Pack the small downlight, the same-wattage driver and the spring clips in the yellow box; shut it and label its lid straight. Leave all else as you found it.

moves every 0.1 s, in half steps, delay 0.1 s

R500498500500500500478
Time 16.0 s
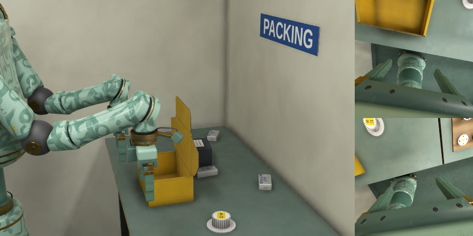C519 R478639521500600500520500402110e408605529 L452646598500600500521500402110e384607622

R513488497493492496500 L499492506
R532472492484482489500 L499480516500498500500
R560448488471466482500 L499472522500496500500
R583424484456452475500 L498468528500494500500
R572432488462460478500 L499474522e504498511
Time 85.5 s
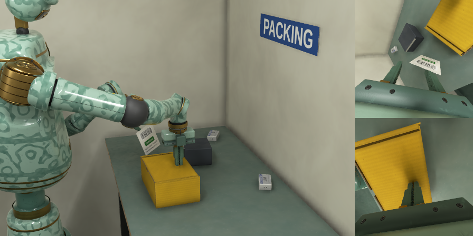C519 R497672631500600500596500527004e466601568 L468647673556571544444571456060e382650670

R471486490
R452492486
R456504487
R473512492
R488514498
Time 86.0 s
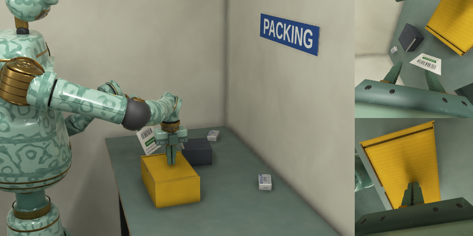C519 R490670629501600500596499527004e467601562 L468647673556571544444571457060e382650670

R496512499
hold
hold
R496494497
R491486496
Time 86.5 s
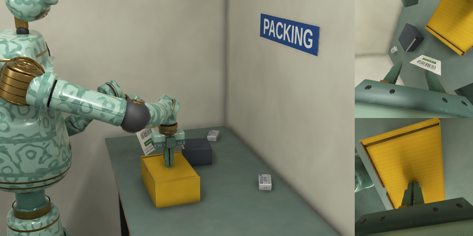C519 R489672629500600500596500527004e467602561 L468647673556571544444571456060e382650670

R471486492
R452492486
R456504487
R473512490
R488514498
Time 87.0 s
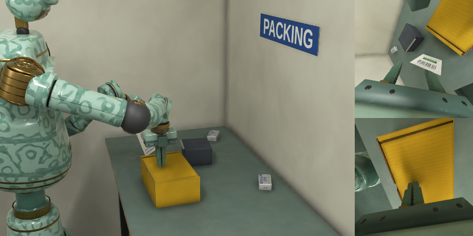C519 R481671626500600500596500527004e468601556 L468647673556571544444571456060e382650670

R496512499
R500508500
hold
hold
hold
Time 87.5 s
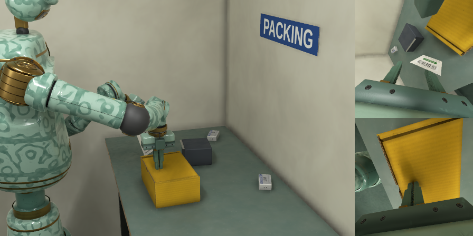C519 R480673626500600500596500527004e467603556 L468647673556571544444571456060e382650670

R500484500
R500464498500500500505
R503442486
R507436467500500500521
R515446438
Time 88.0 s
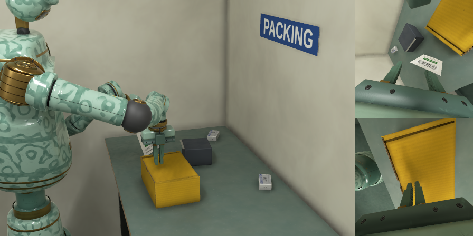C519 R480666625500600500596500527007e469599554 L468647673556571544444571456060e382650670

R520464410500500502520
R524476393
R525480387500500500521
R526480385
R525482389498500500510
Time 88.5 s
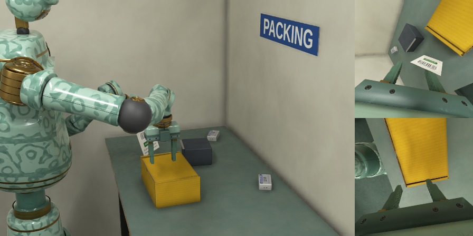C519 R486656600500600501596499527070e469591527 L468647673556571543444571456060e382650670

R521484408
R514488433
R507494465
hold
hold
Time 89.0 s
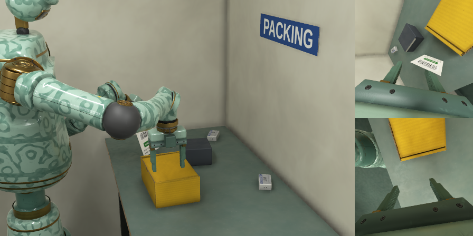C519 R490653582500600500596500527080e465589515 L468647673556571544444571457060e382650670

hold
hold
hold
hold
hold
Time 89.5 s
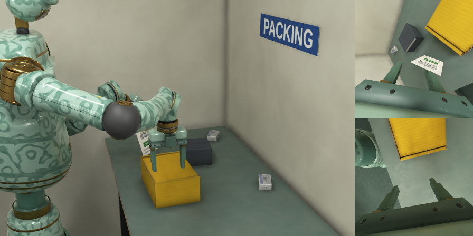C519 R490653582500600500596500527080e465589515 L468647673556571544444571457060e382650670

B500499502
L502498502 B499497503
L505498503500502500500 B499495505
L505500503500504500500 B499493506
L507500506 B499491508
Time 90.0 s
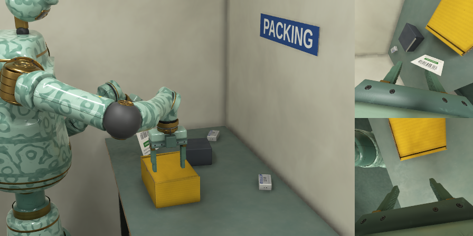C519 R490653582500600500596500528080e466589514 L468647673556571544444571456060e381650669

L509500508500504500500 B498490509
L509498508500504500500 B497489511
L508498510500504500500 B497488512
L510498510500506500500 B497487513
L512500511500506500500 B498486513
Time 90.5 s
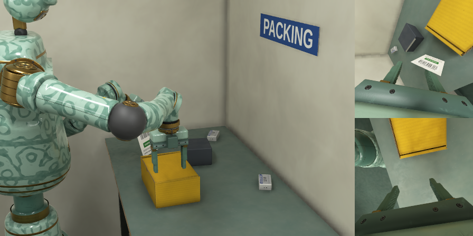C519 R491653581500600500595500531080e469589512 L468647673555571544444571456060e381650667

L512500511500506500500 B497485514
L512500513500506500500 B497484515
L512498513500506500500 B497483516
L514498513500506500500 B497483516
L516500513500506500500 B497483516
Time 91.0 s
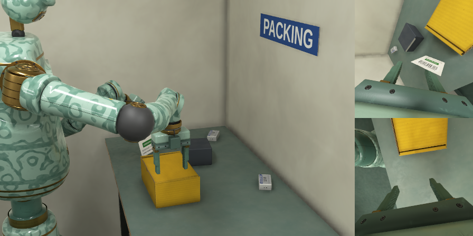C519 R493653579500600500593500537080e475589509 L468647673555571544444570456060e379649663

L514500511500506500500 B497483516
L512498511500506500500 B497483516
L512498511500506500500 B497484516
L512498513500506500500 B497485515
L512500513500506500500 B497486514
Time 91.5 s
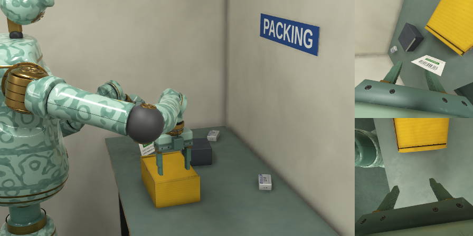C519 R494653577500600500591500542080e480589507 L468647673555571544444570456060e378647660

L510500510498506500500 B497486513
L510500510 B497487512
L511498508500504498500 B498488511
L509498508500504498500 B498490510
L505500507500504500500 B498491509
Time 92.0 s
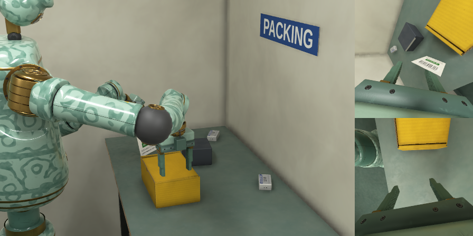C519 R496653576500600500589500546080e485589505 L468647673555571544444570456060e376646657

L503500505 B498493507
L504498503500502500500 B499494505
L504500503500502500500 B499496503
B500498502
hold
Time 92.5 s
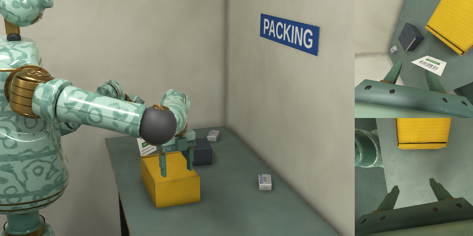C519 R497653575500600500588500548080e487589504 L468647673555571544444570456060e375645655

hold
hold
hold
hold
hold
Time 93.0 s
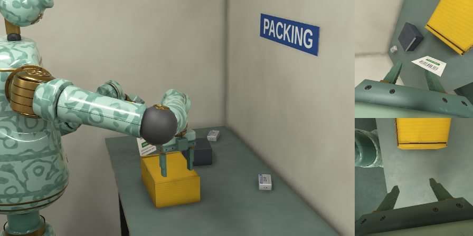C519 R497653575500600500588500548080e487589504 L468647674555571544444570456060e375645655

hold
hold
Le499496514
Le497482546
Le495466573
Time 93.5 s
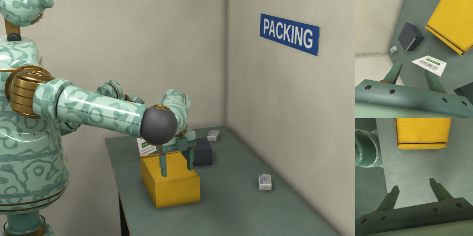C519 R497653575500600500588500548080e487589504 L468647673555571544444570456060e375645656

Le497456583
Le502450582
Le504446578
Le507440573
R502500500500500500460 L500496500498498500500e510444559
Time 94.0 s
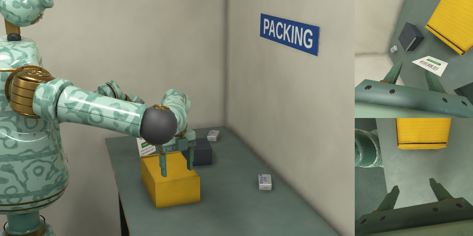C519 R497653575500600500588500548080e487589504 L468647673555571544445571456060e375631680

R509502508500504500460 L500484500495490495500e513470527
R517508516500508500460 L501470496494484491500
R529512526500512500467 L502462490493478486500
R538516532500514500500 L505460487491476484500
R542518535500514500500 L508462481491474484500
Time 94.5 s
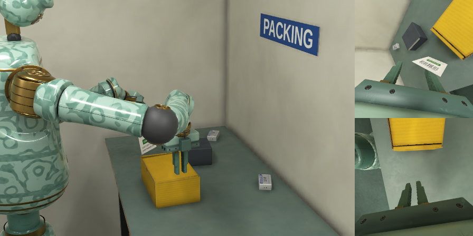C519 R501655580500600500591500542003e488591510 L468641672555569548456572446060e380630679

R542518535500514500500 L511464478491472484500
R541516537500516498500 L514468472491472484500
R540516535500516498500 L515474468491472482500
R531512529502512498500 L518482463491470482500
R522508521502508498500 L519488459491470482500
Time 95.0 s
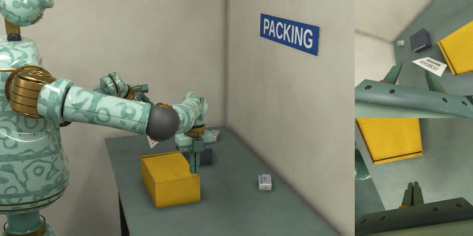C519 R511660588500600499595501531003e488593521 L471633667553566554480572433060e388635667

R513504509 L520496453491470482500
R504502503500502500500 L520502451491470482500
L521508449491470482500e529504439
L521514449490470482500
L520520451490472482500
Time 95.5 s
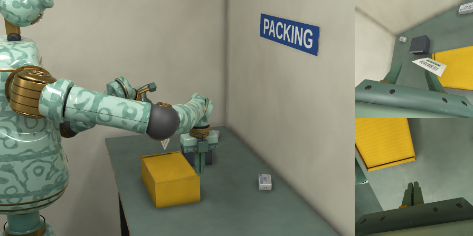C519 R514661591500600500596500527003e488594524 L477633653546562563514565426060e398639646

L518522453491472482500
L516524454491472482500
L513524456491474482500
L512524462491474484500
L509522467491476486500
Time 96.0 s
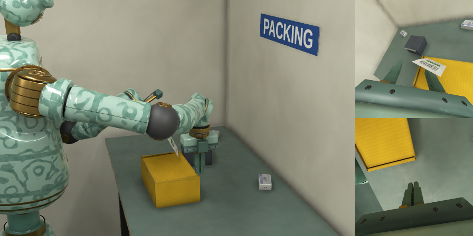C519 R514661591500600500596500527003e488594524 L482640641539561569543555428060e402639631

L506520471493478486500e512494474
L504516478495480487500e513492488
L502508488495488493500
hold
L498500500
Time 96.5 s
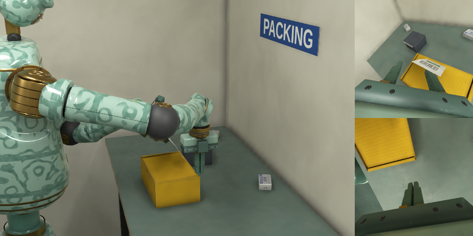C519 R514661591500600500596500527003e488594524 L483644636533561572559546433060e404637627

hold
hold
hold
hold
Le505496515
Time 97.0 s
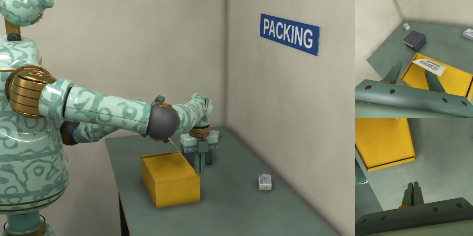C519 R514661591500600500596500527003e488594524 L483644636533562571559546433060e404637627

Le509494524
L498504498500498498500
L495512495502496500500
L491518492
L491518494500498500500
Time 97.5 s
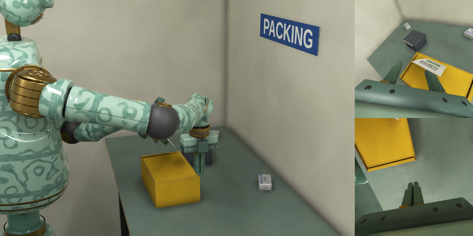C519 R514661591500600500596500527003e488594524 L482646635532561572560546435060e405637629

L490516498
L488514498500500498500
R493498513 L485514495501500496500
R488498530 L479518492501500494500
R477500554 L475524493502500492500
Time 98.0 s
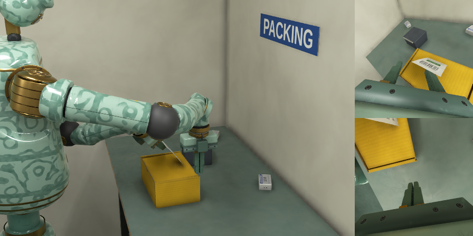C519 R513661592500600500596500527003e488594525 L480650634533560573561545435060e402639629

R468500575 L473530494504500493500
R464500585 L475532495504500491500
R462500586500498500500 L477536493504500489500
R462500586 L481534494502500488500
R462500586 L485532495502500490500
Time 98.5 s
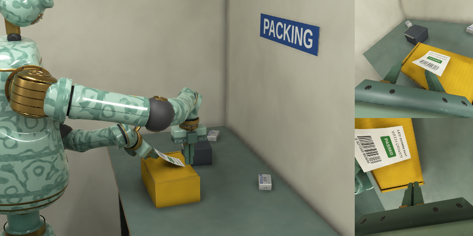C519 R505662612499600500596501528003e485595542 L473658632538555575565542436060e395643631

R465504581 L491526496502500492500
R469508573500498498500 L492520498
R475514560 L496512499500500498500
R482522547 L498504500500500498500
R492520529
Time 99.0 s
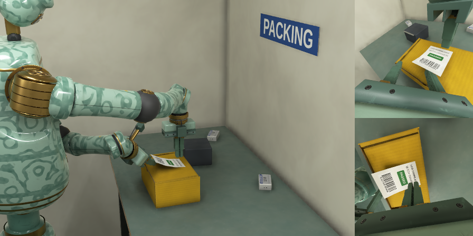C519 R498664631500600499596500529003e474595563 L472664632540552575567539437060e391645633

R498508512
hold
hold
hold
L498500500
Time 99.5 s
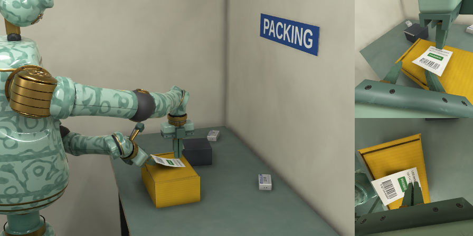C519 R497666634500600500596500529003e470596568 L472664632541552575567539437060e391645633

hold
hold
R498504500 L498498502500504500500
R498510500 L499498504
R498518500 L499498504500504500500
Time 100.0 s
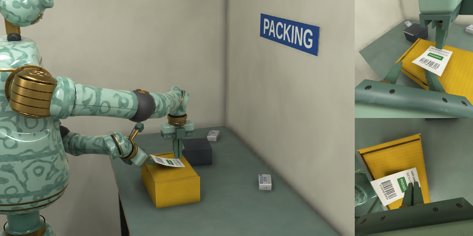C519 R497667634500600500596500529003e470597568 L471664632542552574566539436060e390645635

R500520500 L500498502
R500520500
R500514500
R498510500
R498508500
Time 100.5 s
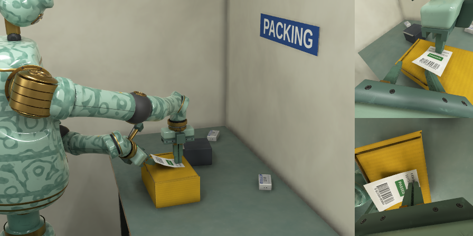C519 R497671634500600500596500529003e468599570 L471663632543552574565539435060e390645635

hold
hold
hold
hold
R500502500
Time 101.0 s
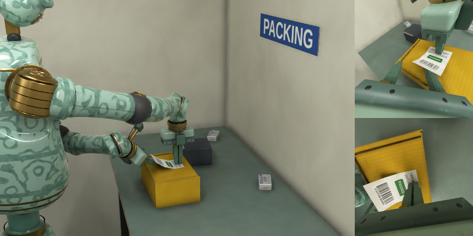C519 R497672634500600500596500529003e467599570 L471663632543552574565539435060e390645635

R500504500 L498500500
L494500499
L488500498
L479500494
L471500492e482508498
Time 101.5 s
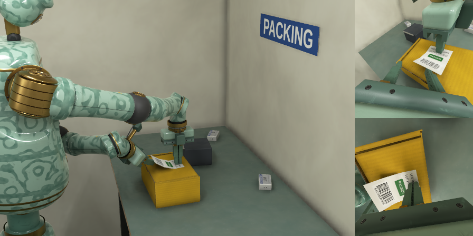C519 R497672634500600500596500529002e467599570 L470663632543552574565539435060e389645635

L467498489e478508498
L465494493e474510497
L459482502e467510501
L457470520
L461468553
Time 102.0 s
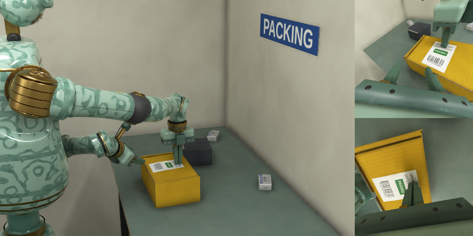C519 R497672634500600500596500529003e467599570 L459660632543552574565539435060e380648636

L463470582
L467472601e462494578
L470474608e464486587
L471474610e462480588
L471474610e458474587
